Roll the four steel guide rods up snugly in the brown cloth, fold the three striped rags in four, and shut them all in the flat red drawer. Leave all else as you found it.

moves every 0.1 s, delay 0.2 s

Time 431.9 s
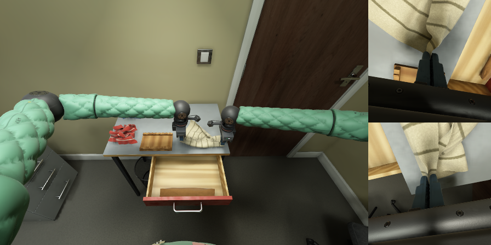C547 R550676369500600500500500600004e657585312 L495670375500600500500500400002e377586344 E500546

L529497524
L529497525
L528497524
L527497523
L523503518e533504509
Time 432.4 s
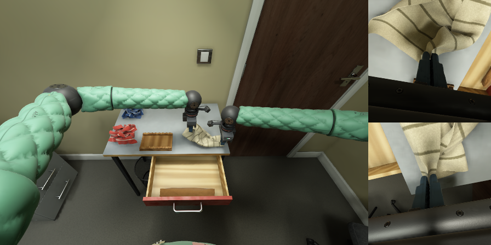C547 R550676369500600500500500600004e657585311 L509667388499600499500499400002e393585351 E500546

L518509514
L516512512
L515514511
L510514506
L503513501
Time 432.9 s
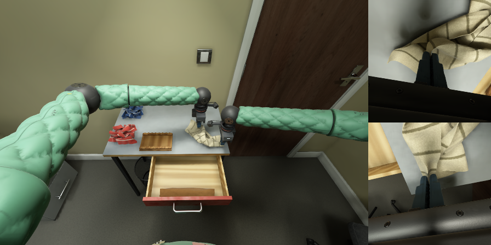C547 R550676369500600500500500600004e656585312 L521671397500600499500499400002e406588354 E500546

L500512499
L499512499
L499507499
hold
hold
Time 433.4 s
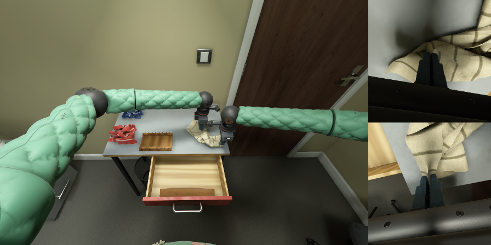C547 R550676369500600500500500600004e656585312 L523679399500600500500500400002e408592353 E500546

hold
hold
L499500499
L499502499
L500503499
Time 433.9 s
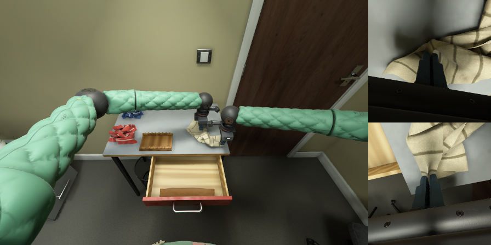C547 R550676369500600500500500600004e656585311 L523679399500600500500500400002e408592353 E500546

L500503499
L499503499
L499504499
hold
L499503499
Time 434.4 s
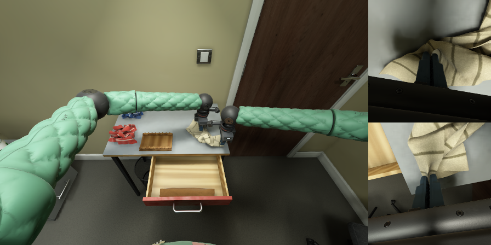C547 R550676369500600500500500600004e656585312 L523680399500600500500500400002e409593353 E500546

hold
hold
hold
R499498499500500499509
R500498499500501499500
R500498499500501500509
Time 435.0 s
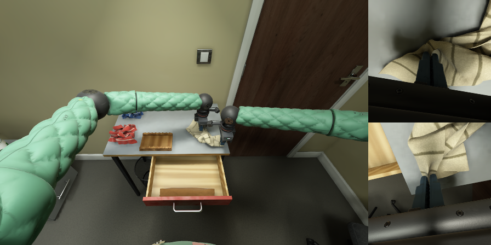C547 R550676369500600500500500600005e656585312 L523680399500600500500500400002e409593354 E500546

hold
R500497498 L499502499
R501495498
R502494497
R502494497
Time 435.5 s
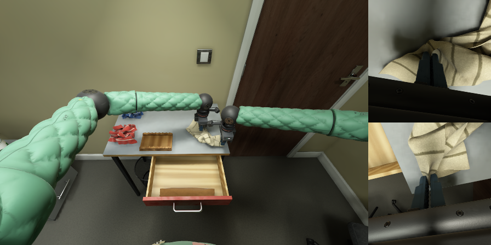C547 R550675369500600500501500600006e657585311 L523680399500600500500500400002e409593354 E500546

R502494497
R502494497
R502494497
R502494497 L499503499
R503494496
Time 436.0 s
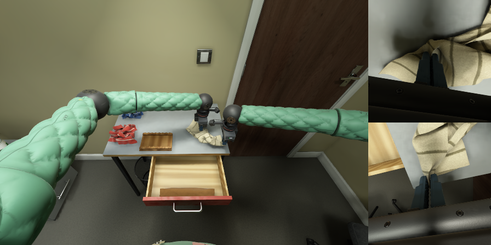C547 R552673368500600500501500600006e658584310 L523680399500600500500500400002e409593354 E500546

R503494496e500496501
R503494497
R502494497
R502495496500500500497
R502495497
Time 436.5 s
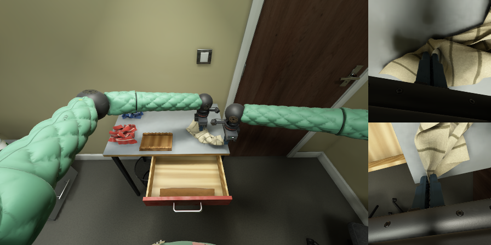C547 R554670367500600500501500600004e660582309 L523681399500600500500500400002e409593354 E500546

R502494497
R502494497
R503494497
R503494497
R503494497500500499509
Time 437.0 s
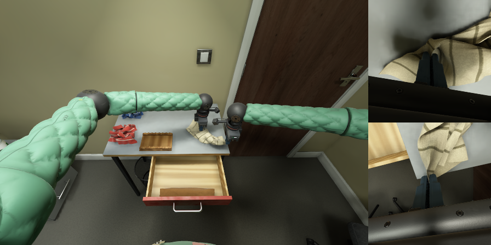C547 R555668365500600500501500600003e662580307 L523681399500600500500500400002e409593354 E500546

R502494497
R502494497
R502494497
R502495497
R502495497
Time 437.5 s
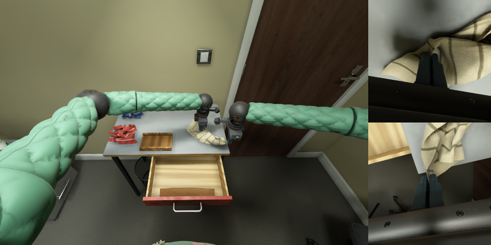C547 R557666364501600500501500600003e663579305 L523681399500600500500500400002e409593354 E500546

R502494497
R502494497
R501496498
hold
hold
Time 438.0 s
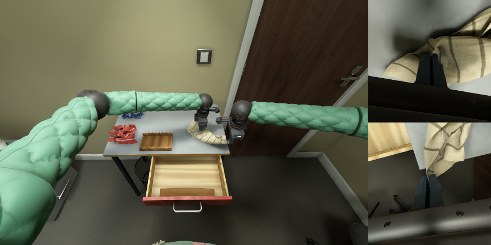C547 R558664363501600500501500600003e665578304 L523681399500600500500500400002e409593354 E500546

hold
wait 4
R499497503500500500490 L496496499
R498496506500500501500 L493490498
R496496507 L492485499501500499500
R496495509 L491482499
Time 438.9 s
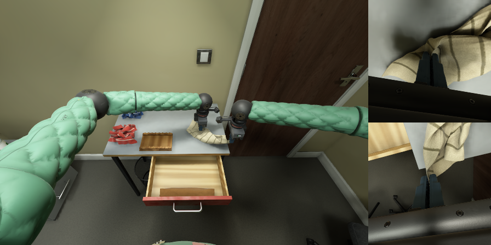C547 R558663365500600500501500600003e664578304 L521679399500600500500500400002e407593353 E500546

R495490517 L486477499
R494486527 L479473502
R493484531e484496521 L476472504
R493483533e484494521 L476472504e485485500
R493483531e484495520 L477473503
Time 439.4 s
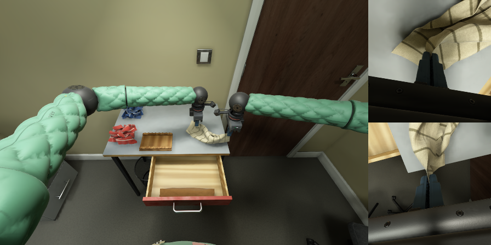C547 R556658376500600500501500600003e660576310 L513667400500600501500501400002e397586352 E500546

R494481532 L476470505
R494478532 L479468508
R495472534 L480465513
R494469534 L482463516
R495470534 L481464516
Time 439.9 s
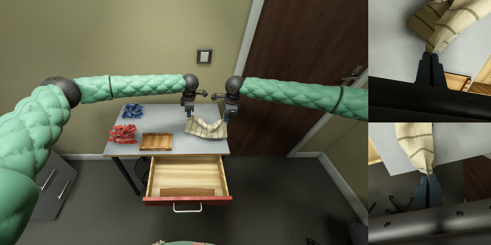C547 R553647394500600500501500600003e653572319 L502651404501600501500501400002e388577351 E500546

R494470533e479489521 L482464516e496484501
R495468533 L482464516e499483502
R495470528 L486467517e503485503
R496471524 L489470518
R496472522 L491471518
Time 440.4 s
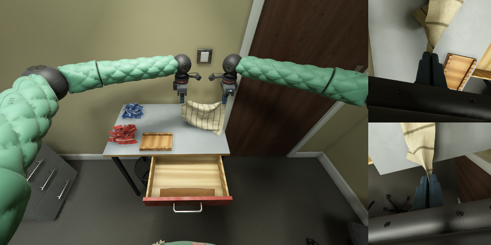C547 R551632411500600500501501600003e646565327 L493633414501600500500500400002e383567350 E500546

R497471523 L491471518
R496471523 L491471518
R496473520 L491474517
R498482512 L494483510
hold
